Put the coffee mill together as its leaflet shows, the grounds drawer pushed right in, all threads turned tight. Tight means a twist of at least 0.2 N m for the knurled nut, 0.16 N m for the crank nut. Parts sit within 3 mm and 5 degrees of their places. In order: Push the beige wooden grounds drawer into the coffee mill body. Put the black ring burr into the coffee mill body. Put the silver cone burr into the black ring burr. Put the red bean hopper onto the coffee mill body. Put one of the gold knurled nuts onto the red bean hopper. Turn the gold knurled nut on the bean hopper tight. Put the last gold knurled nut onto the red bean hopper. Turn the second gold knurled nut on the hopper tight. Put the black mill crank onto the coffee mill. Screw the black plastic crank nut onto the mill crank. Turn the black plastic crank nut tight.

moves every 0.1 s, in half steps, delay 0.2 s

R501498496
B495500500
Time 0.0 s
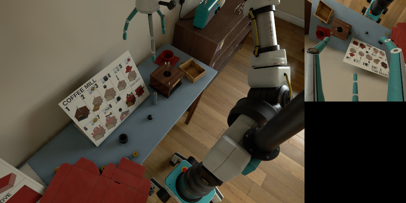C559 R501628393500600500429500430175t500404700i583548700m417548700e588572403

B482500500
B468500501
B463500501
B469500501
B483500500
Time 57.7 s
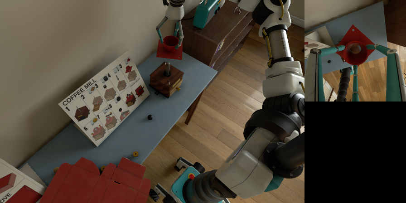C559 R531663434500600501600500498078t500456698i540523699m461524699e616597407

R496500443500550500500
R497508464500530500500
R499528481500516500500
R500552492
R501574496498502500500
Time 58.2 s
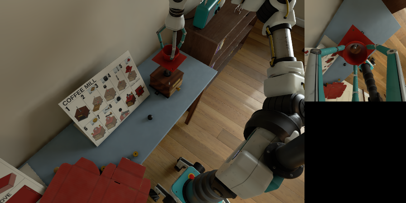C559 R530663419500600501588500452078t500456698i540523699m461524699e618595406

R501588496e501532511
R501588496i453474485
R501578496
R501554496
R500528498
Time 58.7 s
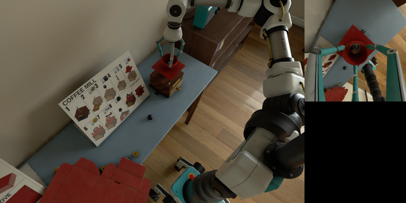C559 R530679419501600500586499450078t500456698i540523699m461524699e618601408

hold
hold
hold
R499496498
R497498497498498501500
R497502497
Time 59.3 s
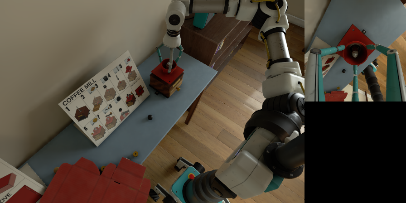C559 R530687419500600500586500450078t500456698i540524699m460524699e618604409

R499504498
R500508498500500500500i454474485m546475485
R501510496
hold
hold
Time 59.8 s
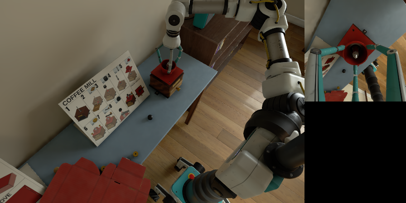C559 R530688419500600499587499450078t500456698i540524699m461524699e618604409

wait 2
R499498498500496500500
R499500498500492500500
R499502498500492500500
R499502496500494500500
R499504496500496500500
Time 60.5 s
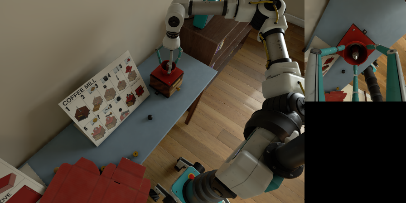C559 R530690419500600499588499452078t500456698i540524699m461524699e618605410

R499506496
R499508496500504500500t500532494m547477486
R499508496500508500500
R499504496500508500500
Rm547475485
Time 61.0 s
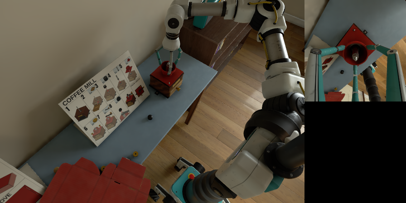C559 R530691419501600499588499453078t500457698i539524699m460524699e617606410

R501498496
Ri453476485m546475485
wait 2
Rt500516498i476487496m524487496
Rt500499500i500499500m501500500
Ri501500500m499501500
Rt500499500i501501500m499501500
Rt500499500i501501500m499501500
R500498498t500498500i502501500m498501500
Rt500491500i507504500m493503500
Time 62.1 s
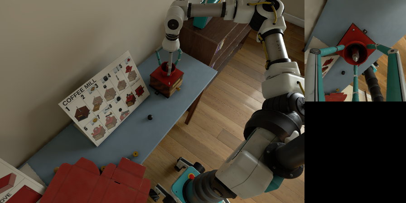C559 R530692419501600499587499450083t500454698i543525699m459526699e617606410

Rt500491501i505503500m494502500
Rt500494501i503502500m496501500
hold
R501480496
R501452496
R499418496
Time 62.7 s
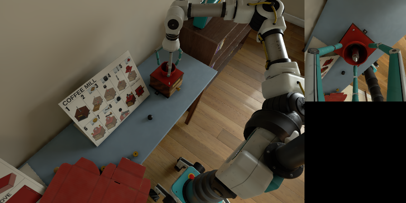C559 R530693419501600499587499450097t500445699i548528699m453528699e617606410

R499396496e505462489
R497402487500498500500e503462488
R492422473500494500500
R484460450500492500500t500506500i495497500m505497500
R470498422500488500500t500511500i490494500m510494500
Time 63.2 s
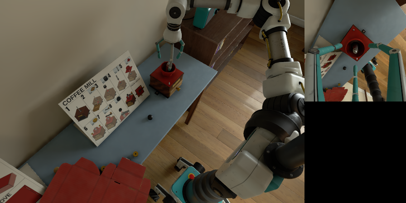C559 R530677418500600499587499450097t500445699i548528699m453528699e618600408

R461530393500484502500t500512500i489494500m510493500
R454550373500480502500t500512500i490494500m510493500
R450558362500478502500t500512500i490494500m510494500e440508499
R450562355500476502500t500512500i490494500m510494500e431508497
R448564355497476503500t500512500i490494500m510494500e421508493
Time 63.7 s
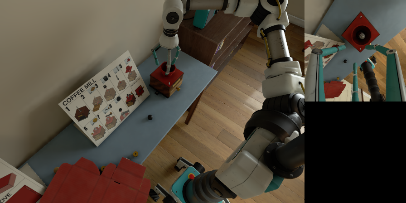C559 R524677402500600499591500459071t500458699i537521699m463521699e612598408

R448564355497476503500t500501500i499500500m501500500
R448562355497478503500t500509498i489493497m512493497
R448562355499478504500t500502500i498499500m502499500
R450562355499476504500t500504501i497498501m503498501
R450562355499476504500t500502500i497499500m503498500e389522464
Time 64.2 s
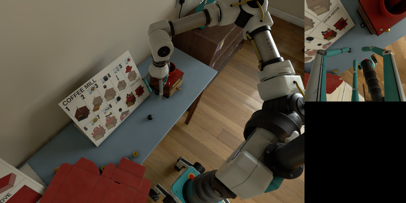C559 R512691372499600498597501475046t500471699i526515699m475515699e594600405

R450562355499476504500t500515495i481489494m520489493e386524455
R448564355499478504500t500503499i497498499m504498499e380528443
R448564355499478504500t500496502i505503502m494504502e384532438
R449562357499478504500
R452558364499478504500i505503502
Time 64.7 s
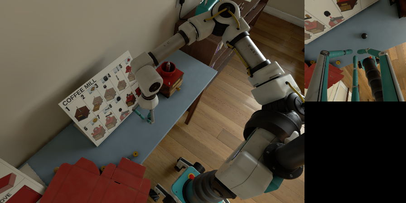C559 R501705342497600498600503492012t500485696i511506695m491505695e568604396

R459552378500480502500
R465544400500484502500t500499500
R475532428500488502500
R485522455
R493510478
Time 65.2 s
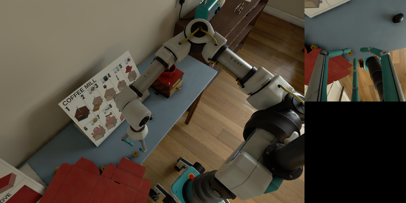C559 R491718312497600497600504509037t500475700i522513700m478513699e544613378

hold
hold
hold
hold
hold
R500500498
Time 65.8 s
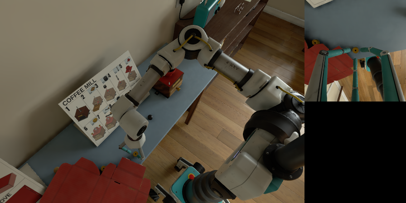C559 R489720309496600496599505511037t500475700i522513700m478513699e542614377

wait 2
R499516496500498500500
R499530496
R501542496
R499540496500500502500
R501532496500498502500
R501522496t500504500i497498500m502499500
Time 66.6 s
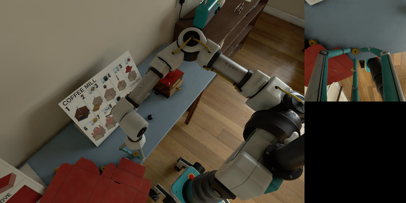C559 R489724309496600496599504511037t500475700i522513700m478513699e542617376

R500512498t500506500i496497500m504497500
Rt500506500i495497500
R500502498t500506500i495498500m504498500
Rt500506500i496498500m504498500
R499502498500502500500t500506500i496498500m504498500
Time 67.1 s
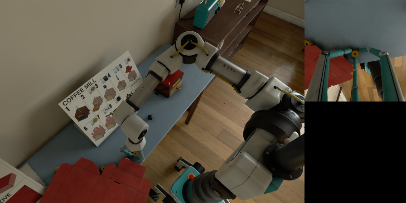C559 R489729308495600496599505512028t500480700i518510699m482510699e541620376

Rt500501499i500499500m504497500
Rt500508497i491494497m509495497
R501502496t500515494i481489493m518489492
Rt500522492i473484489m525485488
R501500496i474485489
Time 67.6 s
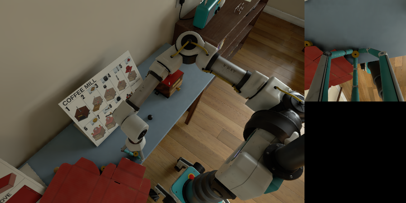C559 R489729308495600496599505511022t500484700i516509699m485509700e541620376

hold
Rm525484489
R501486502
R504460509500498500500
R512436536500494500500
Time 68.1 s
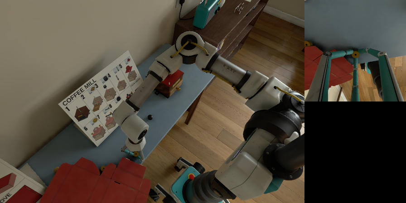C559 R489729308495600496599505511018t500486699i514508699m485509699e541620376

R521426571500490500500e560456556
R533428607500484498500e588454578
R539430632500480500500
R544430643500478498500t500519493i475487490
R545430648502478499500
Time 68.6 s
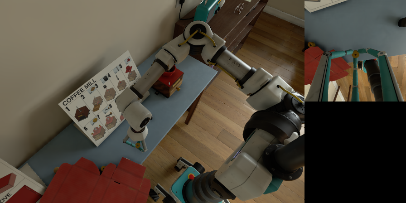C559 R493717322496600496598505518018t500486699i514508699m485509699e554611388

R545430648502478499500
R545430648502478499500
R545430648500478498500
R543430647500478498500e612486539
R543430647502478499500
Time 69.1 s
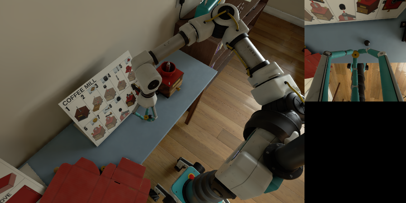C559 R502704350496600496594505532018t500486699i513508699m485508699e576607401

R543430647502478499500
R543430647502478499500m527486488
R543430647502478499500
R543430647502476499500e572492508
R545430648502476500500
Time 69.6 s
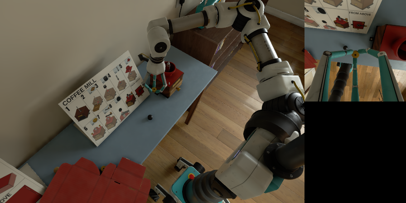C559 R512688386497600495587505549018t500486699i513509699m485509699e602605409

R546430646502478500500
R545430648502478499500
R541434638502478499500
R537442623502480499500
R531462599502484499500
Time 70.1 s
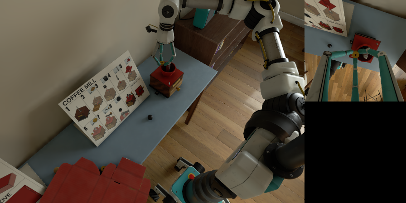C559 R521675415498600495579505561018t500487699i513509699m485509699e611604409

R523490574502488499500
R515534547e499516504
R506580524e502534509
R502614509e503546511
R500628500e507554512
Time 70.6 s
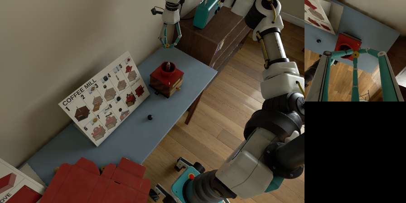C559 R527669436499600495571504570018t500487699i513509699m485509699e612604409

R501618496e503550511
R501594496
R501560496
R501530496t500518494i476487489m527485487
hold
